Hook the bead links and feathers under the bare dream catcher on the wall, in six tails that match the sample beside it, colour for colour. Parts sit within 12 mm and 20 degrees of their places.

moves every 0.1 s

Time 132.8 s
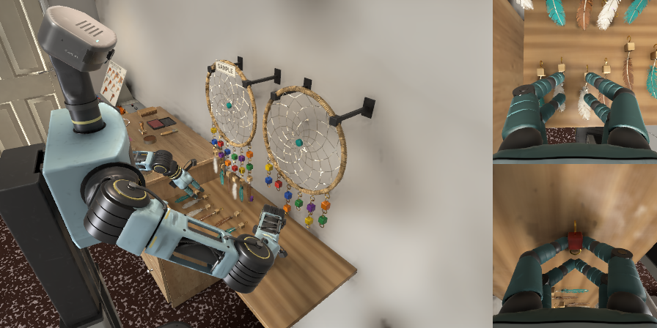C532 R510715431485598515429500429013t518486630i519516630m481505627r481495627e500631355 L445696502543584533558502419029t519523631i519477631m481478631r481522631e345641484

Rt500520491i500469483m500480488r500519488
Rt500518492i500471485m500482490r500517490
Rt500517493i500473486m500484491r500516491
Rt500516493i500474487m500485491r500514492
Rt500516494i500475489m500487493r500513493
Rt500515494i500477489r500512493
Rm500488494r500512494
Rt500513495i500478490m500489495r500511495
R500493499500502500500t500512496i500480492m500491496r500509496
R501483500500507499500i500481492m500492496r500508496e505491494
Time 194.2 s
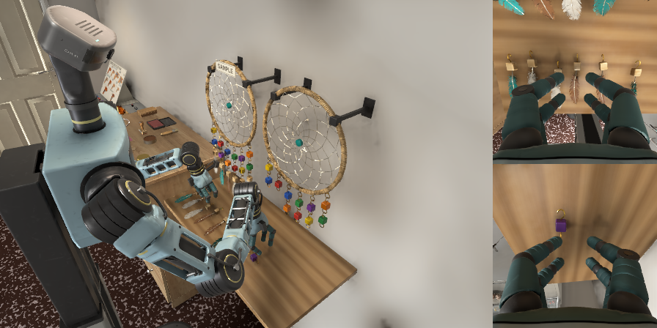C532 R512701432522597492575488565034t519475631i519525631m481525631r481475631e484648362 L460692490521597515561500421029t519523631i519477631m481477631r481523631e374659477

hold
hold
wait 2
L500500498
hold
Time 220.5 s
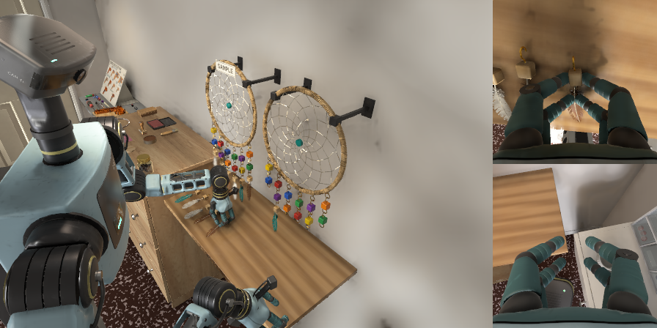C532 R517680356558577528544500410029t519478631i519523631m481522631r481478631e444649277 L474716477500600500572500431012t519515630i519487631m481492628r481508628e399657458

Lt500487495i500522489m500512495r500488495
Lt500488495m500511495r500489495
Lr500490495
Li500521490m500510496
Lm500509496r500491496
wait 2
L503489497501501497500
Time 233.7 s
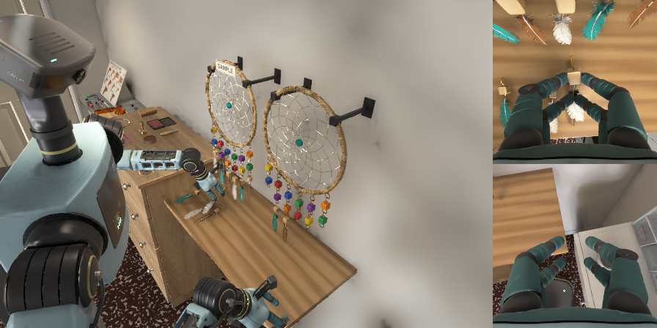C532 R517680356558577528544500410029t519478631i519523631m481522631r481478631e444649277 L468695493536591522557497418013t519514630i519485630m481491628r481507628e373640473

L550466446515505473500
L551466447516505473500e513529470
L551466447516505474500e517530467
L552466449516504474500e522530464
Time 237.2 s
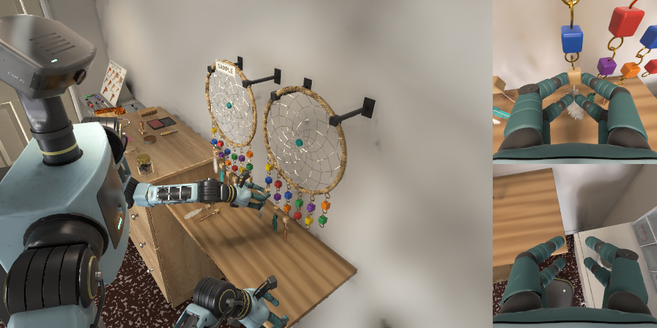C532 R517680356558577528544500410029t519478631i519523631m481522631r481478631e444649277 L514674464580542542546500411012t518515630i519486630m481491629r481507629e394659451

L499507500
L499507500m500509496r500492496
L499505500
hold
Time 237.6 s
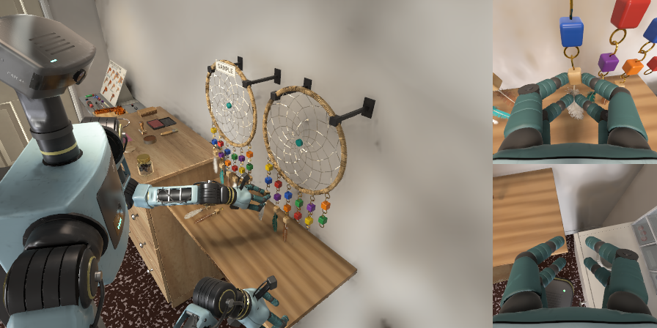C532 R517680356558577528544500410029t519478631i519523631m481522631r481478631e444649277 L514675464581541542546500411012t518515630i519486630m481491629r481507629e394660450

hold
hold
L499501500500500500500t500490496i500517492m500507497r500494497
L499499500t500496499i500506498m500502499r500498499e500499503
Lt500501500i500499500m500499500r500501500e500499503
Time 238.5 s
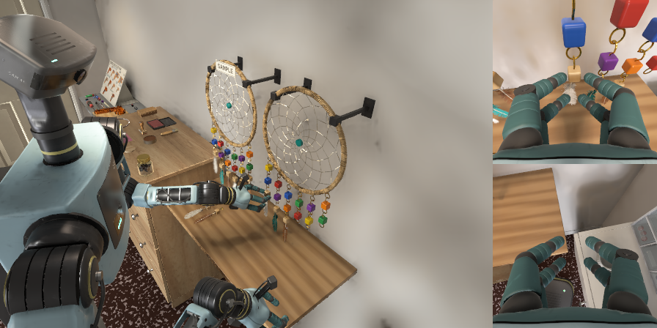C532 R517680356558577528544500410029t519478631i519523631m481522631r481478631e444649277 L513675463581541542546500411025t518521630i519480630m481483630r481515630e393659451

L481501494499500501500t500502501m500493502
L471505497496499506500m500496501r500505501
L463510504493498511500e477491512
L456517515488497519500
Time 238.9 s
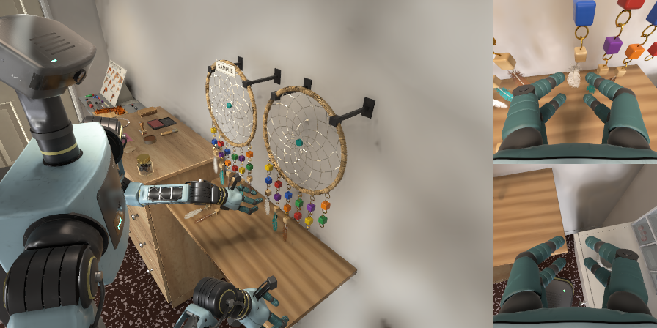C532 R517680356558577528544500410029t519478631i519523631m481522631r481478631e444649277 L505677462578547541547499412028t518522631i519478631m481478631r481521631e387658451

L452522526484496525500
L449526533481496531500
L448528537479496534500e494481534
L448529538478495535500e500482533
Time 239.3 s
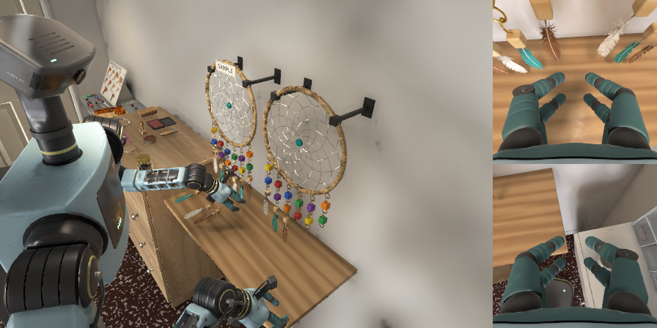C532 R517680356558577528544500410029t519478631i519523631m481522631r481478631e444649277 L487687473554578530552497415028t518522631i519478631m481478631r481522631e381653461

L449529539478495536500
L451529539479494535500
L453528538480495534500
L460526533483495530500
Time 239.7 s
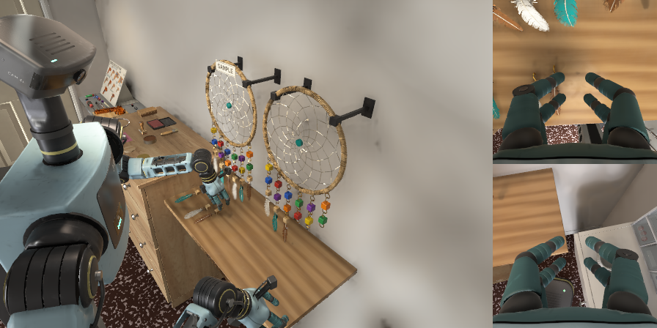C532 R517680356558577528544500410029t519478631i519523631m481522631r481478631e444649277 L470697485519598511558498419028t518522631i519478631m481478631r481522631e383648469

L468523527486496524500
L479517518491497516500
L488510510495498509500
L494505504
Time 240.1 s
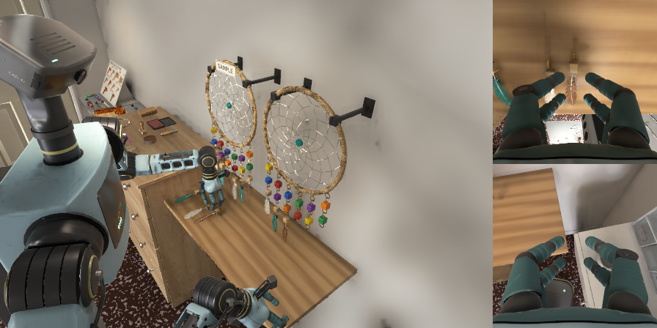C532 R517680356558577528544500410029t519478631i519523631m481522631r481478631e444649277 L463703490501600500561500421028t518522631i519478631m481478631r481522631e388647473

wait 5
L500499499
hold
hold
hold
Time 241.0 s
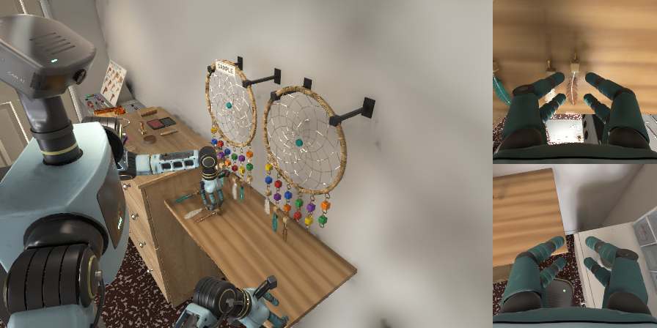C532 R517680356558577528544500410029t519478631i519523631m481522631r481478631e444649277 L463703491500600500561500421028t518522631i519478631m481478631r481522631e388647473

L499507498
L499514498500499500500
L499521498
L500523499500499500500
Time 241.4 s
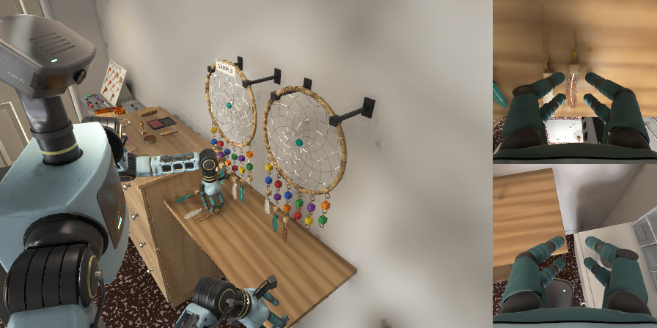C532 R517680356558577528544500410029t519478631i519523631m481522631r481478631e444649277 L463706490500600500561500421028t518522631i519478631m481478631r481522631e389648472

L499522499
L499520499
L499516499
L499512499
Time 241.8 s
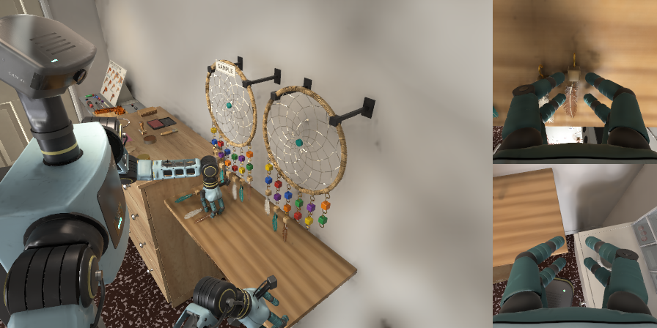C532 R517680356558577528544500410029t519478631i519523631m481522631r481478631e444649277 L463714490500600500562500421028t518522631i519478631m481478631r481522631e390649470

hold
L499503499500500500500
hold
Lt500495500i500505500m500505500r500496500
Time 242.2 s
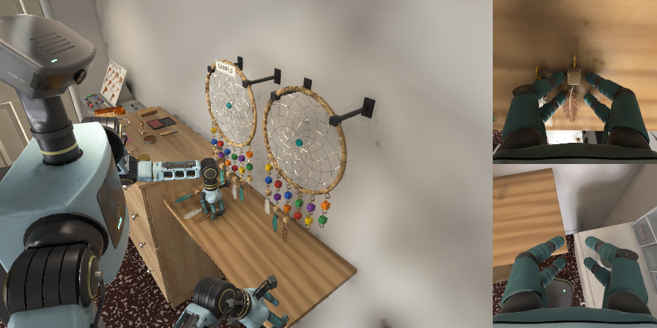C532 R517680356558577528544500410029t519478631i519523631m481522631r481478631e444649277 L463716490500600500562500421028t518522631i519478631m481478631r481522631e390650470

hold
Lt500495500r500496500
Lt500496500i500505500m500505500r500496500
Lt500499500i500501500m500501500r500498500
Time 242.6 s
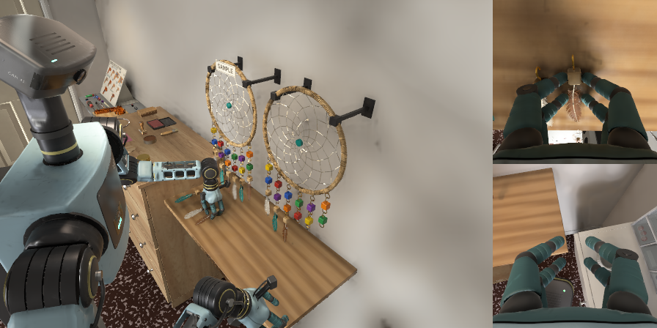C532 R517680356558577528544500410029t519478631i519523631m481522631r481478631e444649277 L463716490500600500562500421018t518517631i519482631m481482631r481518631e390650470

Lt500493498i500511497m500511497r500490497
Lt500486494i500522490m500521490r500479491
Lt500480490i500529484m500528484r500472485
Lt500483492i500525486m500518491r500482491
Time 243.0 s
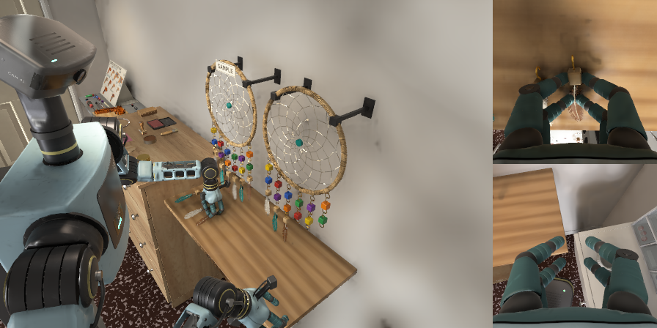C532 R517680356558577528544500410029t519478631i519523631m481522631r481478631e444649277 L463716490500600500562500421012t519514630i519486631m481492628r481509628e390650470

Lt500486494i500522489m500512494r500487494
Lt500487495i500520490m500511495r500489495
Lt500488495i500519491m500510496r500490496
Lm500509496r500491496
Lt500489495i500518491m500508496r500492496
Lt500489496i500518492m500507497r500492497
Li500517492r500493497
Lt500488495i500519491r500492497
L501493498501500499500
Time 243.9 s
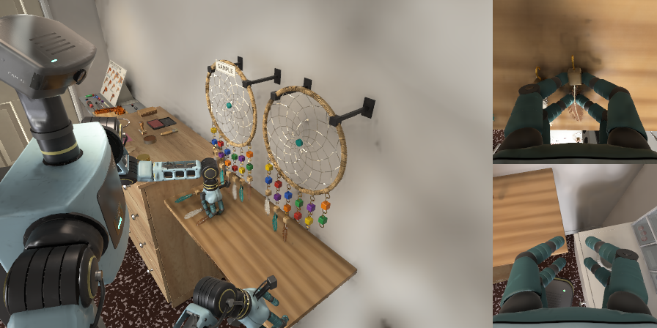C532 R517680356558577528544500410029t519478631i519523631m481522631r481478631e444649277 L463716490500600500562500421013t519515630i519486630m481491628r481509628e390650470

L505482494501500498500e497496504
L512473485503501495500
L522470473505502491500t500489496i500517492m500506498r500493497
L532471462507502487500
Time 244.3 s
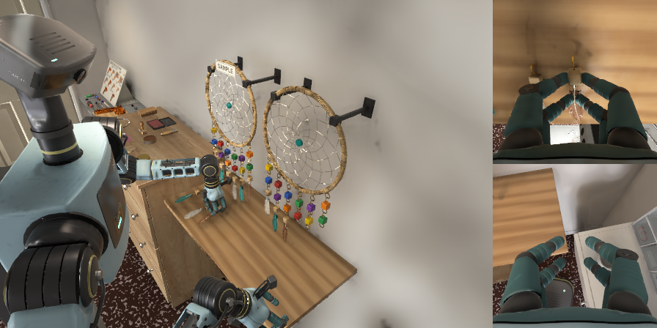C532 R517680356558577528544500410029t519478631i519523631m481522631r481478631e444649277 L468708485506600504561499421013t519515630i519486630m481491628r481509628e389649470

L540473453509502484500
L545474448510503482500r500494498
L547476446510503482500m500505498
L548476445510503481500t500490496r500495498e521514480
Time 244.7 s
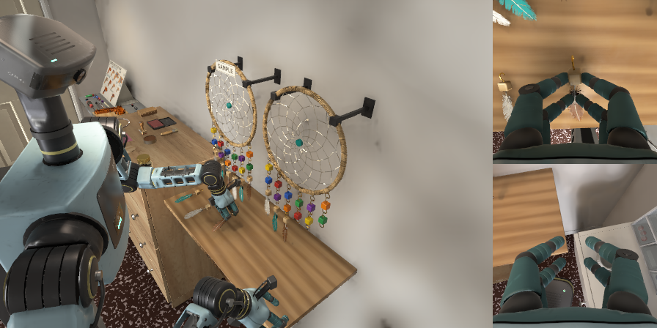C532 R517680356558577528544500410029t519478631i519523631m481522631r481478631e444649277 L483700469525596515558498419013t519515630i519486630m481491628r481509629e393653465

L548476446510503481500i500516492m500504498e525513479
L548476446511503481500e527512477
L548476446511504481500e530512474
L548476446511504481500e532510472
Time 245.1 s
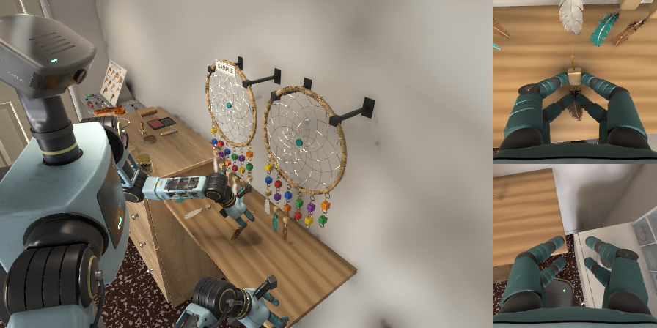C532 R517680356558577528544500410029t519478631i519523631m481522631r481478631e444649277 L498693454542588524555497417013t519515630i519486630m481491628r481509628e401657457

L548476446511504482500t500489495i500518491m500505498e534508471
L549476447511503482500t500488495i500519491r500494497e536505469
L549476447511503482500e537503468
L549477447511503481500t500487495i500520490m500507498r500492496e538500467
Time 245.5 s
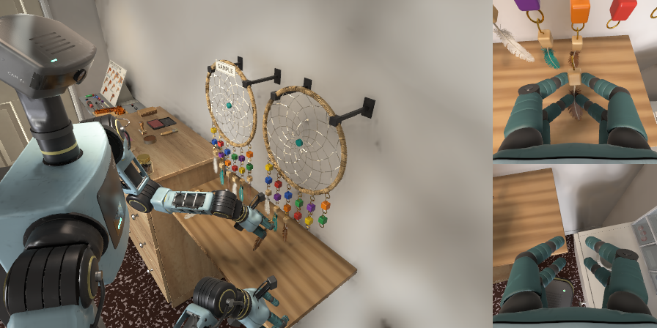C532 R517680356558577528544500410029t519478631i519523631m481522631r481478631e444649277 L515685437559574533552497415012t519514630i519486630m481491628r481508628e413660448

L549477447511503481500e538497467
L549477448511503481500i500521489m500508497e539493467
L548477450511503482500i500521490m500507497e540489467
L545480456510503484500t500488495i500520490
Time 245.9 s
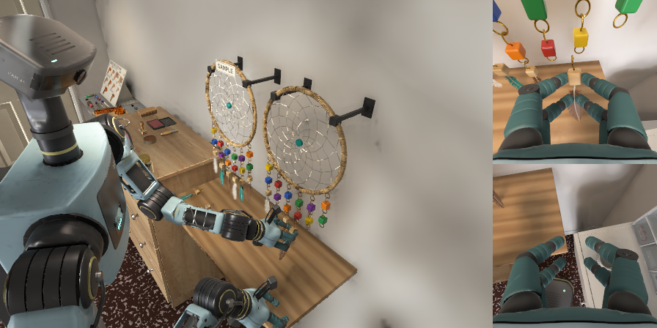C532 R517680356558577528544500410029t519478631i519523631m481522631r481478631e444649277 L534676419575553541549499413012t519514630i519486630m481491629r481509628e427658437

L540484467509503487500
L530489479506502491500m500506498r500493497
L519494491
L509498498501501498500
